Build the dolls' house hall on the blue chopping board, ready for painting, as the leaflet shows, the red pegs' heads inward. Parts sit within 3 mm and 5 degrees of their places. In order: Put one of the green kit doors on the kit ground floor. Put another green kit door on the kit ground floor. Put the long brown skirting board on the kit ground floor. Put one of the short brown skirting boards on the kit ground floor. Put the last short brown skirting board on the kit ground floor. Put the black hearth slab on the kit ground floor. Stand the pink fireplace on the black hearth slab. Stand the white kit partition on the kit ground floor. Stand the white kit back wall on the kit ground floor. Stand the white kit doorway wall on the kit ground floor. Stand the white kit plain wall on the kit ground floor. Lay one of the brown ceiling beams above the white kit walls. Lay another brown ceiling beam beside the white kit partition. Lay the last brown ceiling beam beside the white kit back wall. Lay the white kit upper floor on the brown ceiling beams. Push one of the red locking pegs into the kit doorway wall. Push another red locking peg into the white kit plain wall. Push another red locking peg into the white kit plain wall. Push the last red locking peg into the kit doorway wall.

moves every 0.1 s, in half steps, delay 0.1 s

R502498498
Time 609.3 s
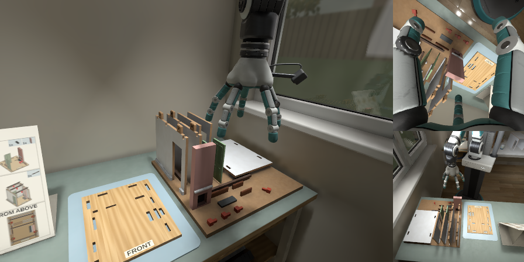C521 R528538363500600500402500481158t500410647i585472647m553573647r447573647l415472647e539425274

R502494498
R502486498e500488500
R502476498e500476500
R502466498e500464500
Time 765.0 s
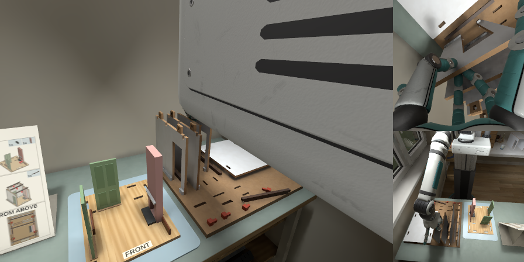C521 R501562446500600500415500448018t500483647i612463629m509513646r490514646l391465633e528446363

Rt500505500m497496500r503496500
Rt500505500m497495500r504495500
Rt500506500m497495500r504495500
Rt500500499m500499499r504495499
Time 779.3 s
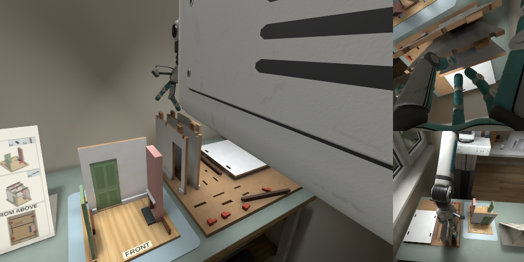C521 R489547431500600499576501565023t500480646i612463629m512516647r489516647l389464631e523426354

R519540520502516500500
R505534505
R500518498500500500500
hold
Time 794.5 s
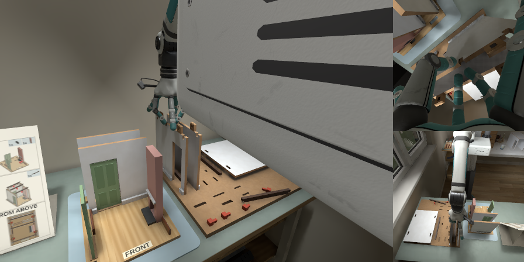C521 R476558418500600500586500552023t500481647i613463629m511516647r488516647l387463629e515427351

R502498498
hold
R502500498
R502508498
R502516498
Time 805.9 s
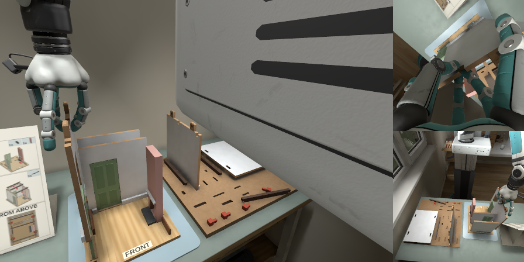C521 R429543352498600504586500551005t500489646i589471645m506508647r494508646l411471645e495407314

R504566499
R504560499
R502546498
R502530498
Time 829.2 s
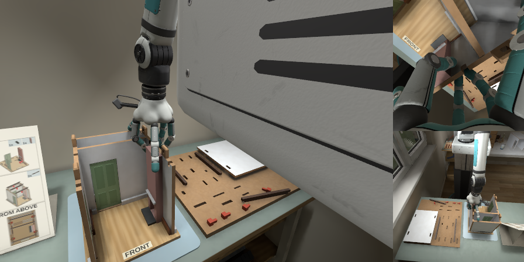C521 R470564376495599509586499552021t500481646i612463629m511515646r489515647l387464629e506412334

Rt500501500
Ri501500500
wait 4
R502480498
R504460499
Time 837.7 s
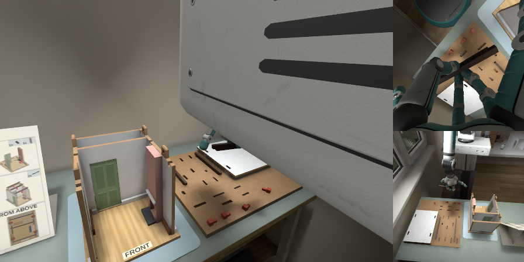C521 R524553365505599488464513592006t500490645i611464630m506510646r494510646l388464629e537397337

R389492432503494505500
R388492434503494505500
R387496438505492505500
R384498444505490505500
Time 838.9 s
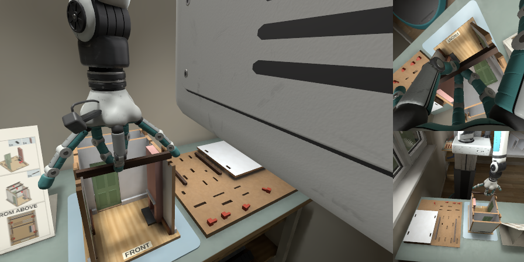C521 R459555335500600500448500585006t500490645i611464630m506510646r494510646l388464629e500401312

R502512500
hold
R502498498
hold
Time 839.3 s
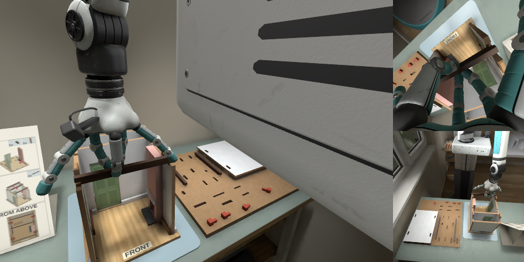C521 R459557335500600500448500585006t500490645i611464630m506510646r494510646l388464629e499402313

hold
hold
R504498501
R506498501
hold
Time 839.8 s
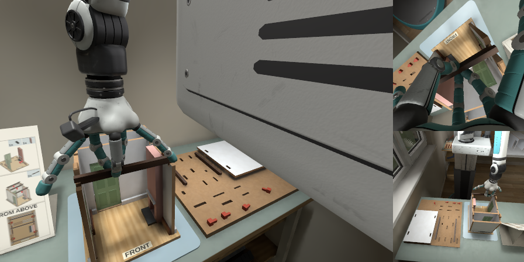C521 R460557335500600500448500585006t500490645i611464630m506510646r494510646l388464629e499402313

hold
hold
R502498498500498500500
hold
R502498498
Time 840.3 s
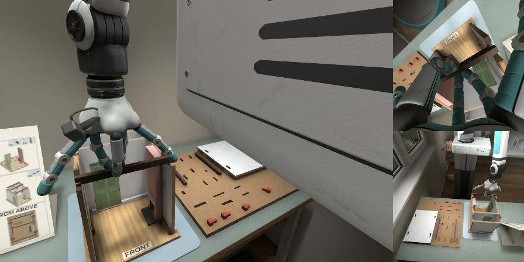C521 R460557335500600500447500585006t500490645i611464630m506510646r494510646l388464629e499402313

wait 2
R502500498
R503504496
R503506496
R502504498
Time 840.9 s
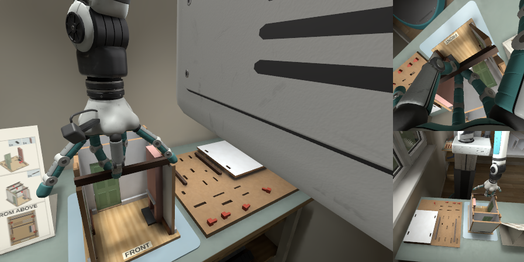C521 R460557334500600500447500585006t500490645i611464630m506510646r494510646l388464629e498403313

R502502500
R502502500
hold
R502502498
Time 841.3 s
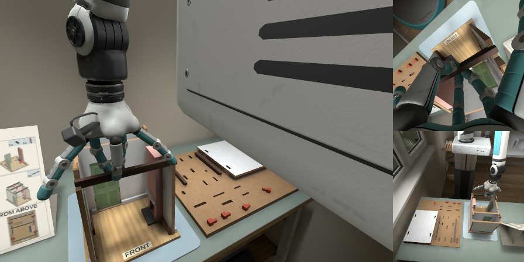C521 R459559335500600500447500585006t500490645i611464630m506510646r494510646l388464629e498404313

R504504499
R504508499
R502510498
R502508498
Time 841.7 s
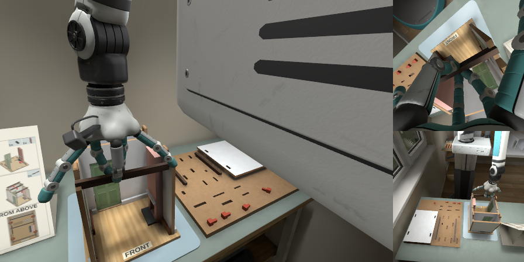C521 R459560335500600500447500585006t500490645i611464630m506510646r494510646l388464629e497404314

R502504498
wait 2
Rt500516489m491486490r509486489
Rt500505497m497496497r503496497
Rt500499500m501500500r499500500
Rm501500500r499500500
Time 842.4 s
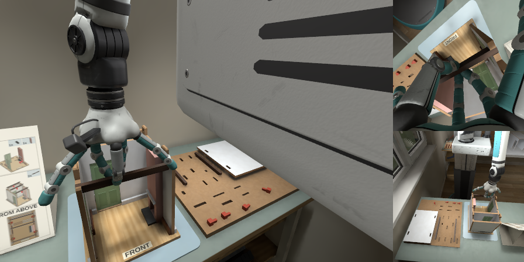C521 R459561335500600500447500585007t500489645i611464630m506510646r494510646l388464629e496405314

Rm501500500r499500500
Rt500499499m500500499r500500499
Rt500498499m501501499r499501499
Rm501501499
Rt500499500
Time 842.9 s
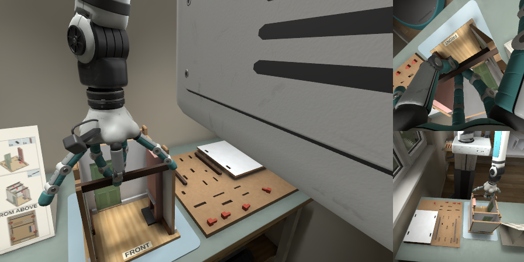C521 R459561334500600500447500585012t500487645i611464630m508512646r492512646l388464629e496406314

Rt500500501
hold
Rt500501500
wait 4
R504480501t500498500m501501500r499502500
R504462501t500496501i501500500m502502501r498503501
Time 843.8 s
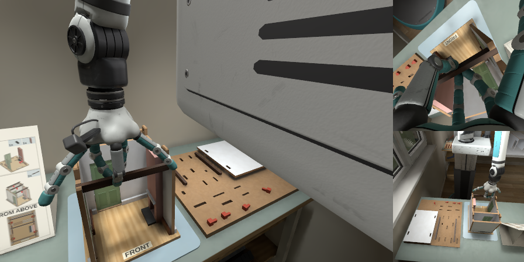C521 R459561334500600500447500585013t500487645i611464630m508513646r492513646l388464629e497404314

R506440501l499500500
R509428506500502500500t500497501i501500500l500500501
R520432522500508500500m501501500r499500500l499500500
R533450543500516498500m501501500r499500500
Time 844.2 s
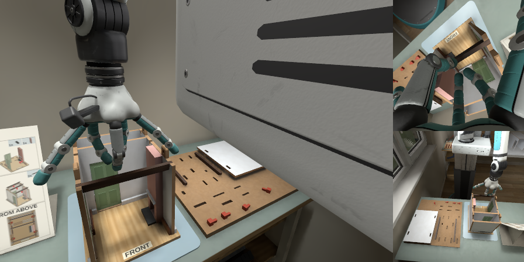C521 R460548336500600500448500585020t500482646i613463629m510514646r490515647l387463629e506395310

R550472570498524498500
R564492591500532500500
R574512603500536500500
R578524606500536500500l501500500
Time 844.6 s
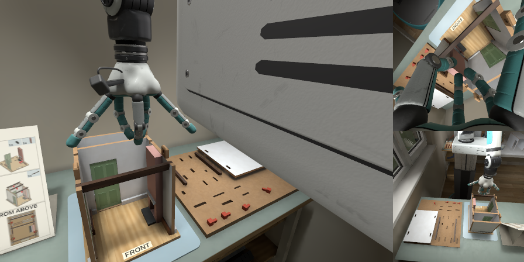C521 R470543350500600499463501593021t500482646i613464629m511515646r489515647l387463629e512394316

R575530608502538500500
R573532607502540498500
R571530609502542498500
R569530611502544500500
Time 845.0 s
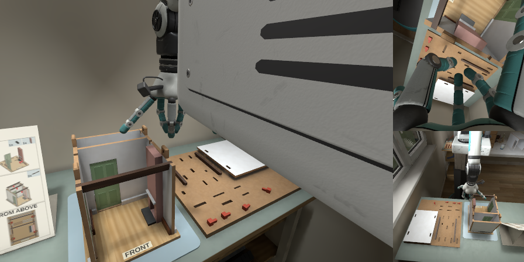C521 R487550377500600499495501600021t500482646i613464629m511515646r489515647l388464629e519402334

R566528612502548500500l500500501
R564526616502554498500
R559522617500558498500l500500501
R555522618500560500500
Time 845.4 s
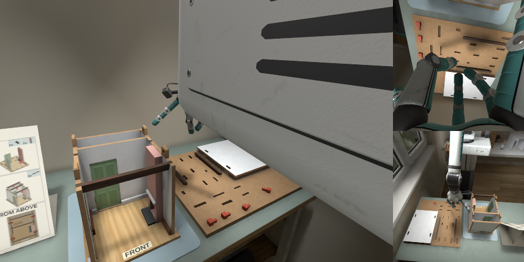C521 R499556399500600499527501596021t500482646i613464629m511515646r489515647l387463629e525410345

R552530616502562500500
R546542610502560498500l499499499
R537568595502552498500l498499498
R530592577502542500500
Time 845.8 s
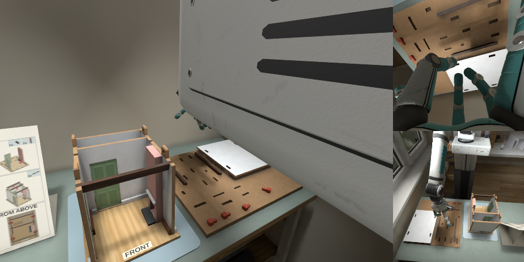C521 R510563424500600499567501574021t500482646i613464629m511515646r489515647l389464631e531426357

R521612553502530500500l499500499
R514620533504520501500
R507614516504512501500
R503598507
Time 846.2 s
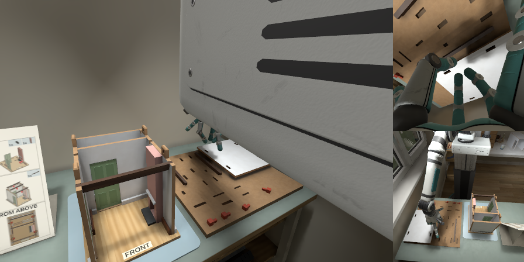C521 R515586437500600499584501555021t500482646i613464629m511515646r489515647l387463629e534453366

R498572500
R498548498
R498522498
hold
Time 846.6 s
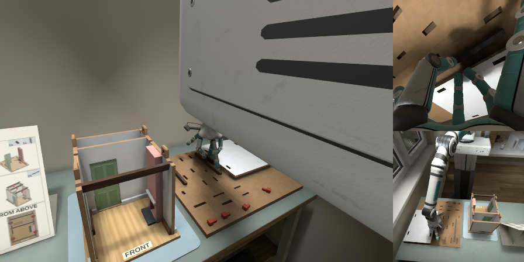C521 R516603439500600500585501553021t500482646i613464629m511515646r489515647l387463629e534470366

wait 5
R500498498
hold
hold
R500506498
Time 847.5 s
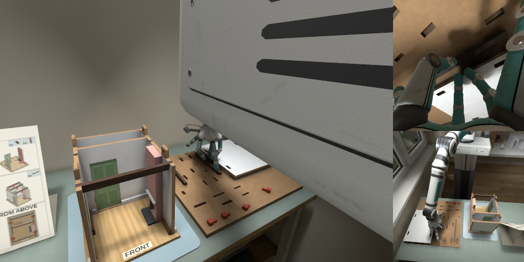C521 R515604438500600500585500553021t500482646i613464629m511515646r489515647l387463629e534471366

R500514498
R504514499
R509506504
R515500507
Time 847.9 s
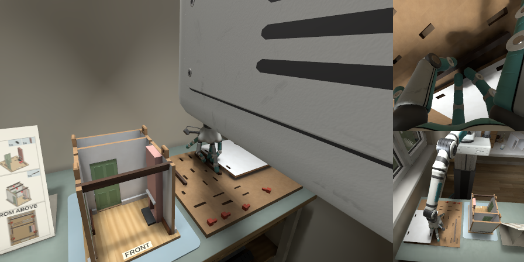C521 R515606439500600500585500553021t500482646i613464629m511515646r489515647l387463629e534474366

R517498507
R509498504503500496500m500501501
R500496498505500493500r500502500
R491496492508500487500
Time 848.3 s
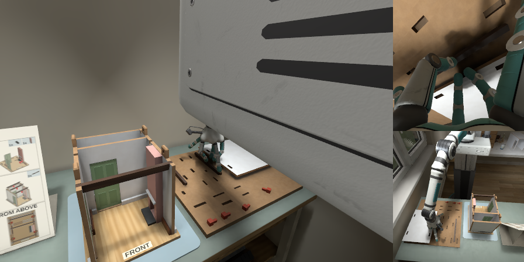C521 R518607440501600501585499553020t500482646i613464629m511515646r489514646l387463629e535475366

R488494490509500483500r500501500
R488496490509500483500
R491496492508500487500
R497498493505500493500
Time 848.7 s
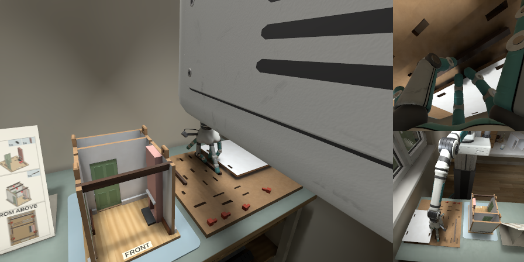C521 R516606439512599508584485552021t500482646i613464629m511515647r489516646l387463629e529471365

hold
R502498498
hold
R503498496
R508498487
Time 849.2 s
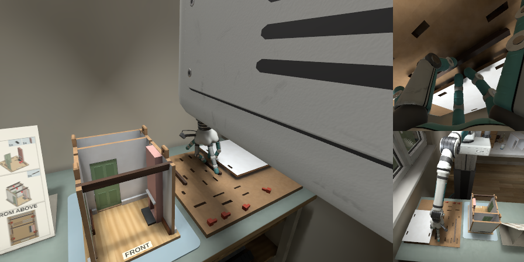C521 R515606438514599509584483552021t500482646i613464629m511515647r489516646l387463629e528471364

R514500478
R515502474
R515508476
R509514485
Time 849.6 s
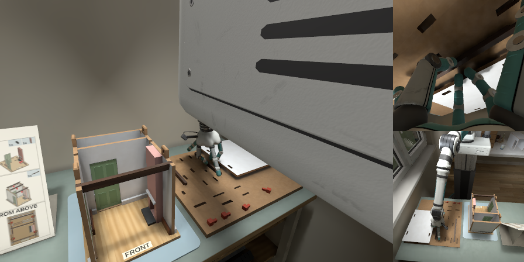C521 R518606435514599509584483552021t500482646i613464629m511515647r489516646l387463629e529467365

R505518495
R502512498
R500504498
hold
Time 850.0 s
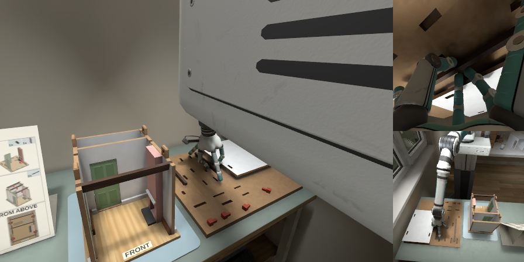C521 R519610433514599509584483552021t500482646i613464629m511515647r489516646l387463629e529469365

hold
Rt500501500m499498499r500499500
Rt500505500m497495499r502496500
Rm497496500
Rt500505500m497496500r503496500
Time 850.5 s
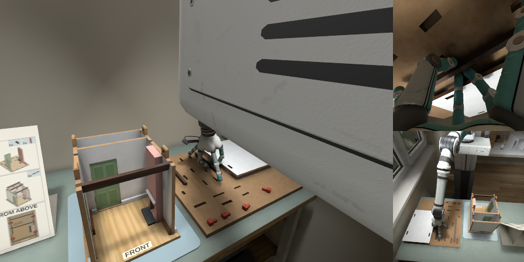C521 R519610433514599509584483552016t500485647i613464629m509513646r490514647l387463629e529469365

Rt500505500m497496500r503496500
Rt500501500m497495500r503496500
R502498498t500501499m499498499r501499499
Rt500511493i498501502m494492494r505492494l503501503
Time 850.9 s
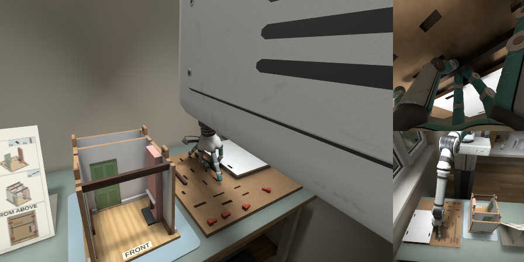C521 R519610433514599509584483552010t500487647i613464629m507511648r492511647l387463629e529469365

Rt500521486i495501505m490486488r510486489l506502505
Rt500526481i494502505m487481484r513482485l506502505
Ri494502505m488482485l506502505
Ri493502505l506502505
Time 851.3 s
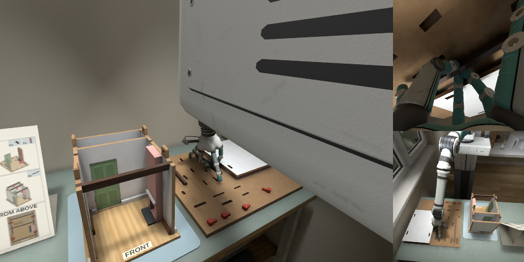C521 R519610433514599509584483552006t500489646i606466635m506509646r494509645l393465634e529469365

Rt500524483i496501503r511483486l506502505
Rl506502504
Rl506502504
R500494498
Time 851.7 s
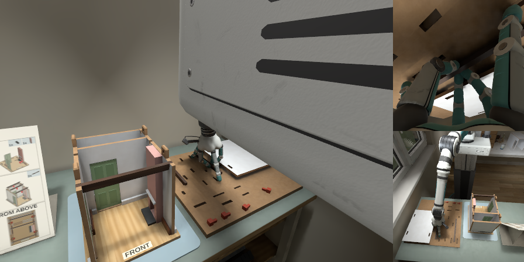C521 R519610433514599509584483552006t500489646i599468641m506509646r494509645l400468640e529469365

R500482498i501500499m489481485r511483487l506502503
R502466500
R502442500
R502418498l505501502
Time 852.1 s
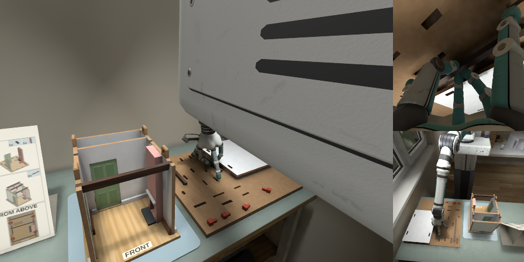C521 R519605433514599509584483552006t500489646i596469642m506509646r494509645l406470643e529462365

R500394498
R499378496
R494368491498496500500
R489366484496492499500
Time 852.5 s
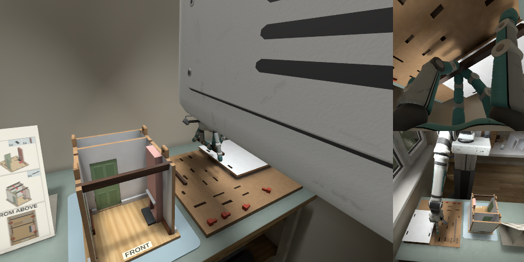C521 R519585433514599510584483552006t500489646i595469643m506509646r494509645l410470644e529445363

R479370472496486499500
R467380461496480499500
R453400446494472501500r510482487
R443424434492466500500
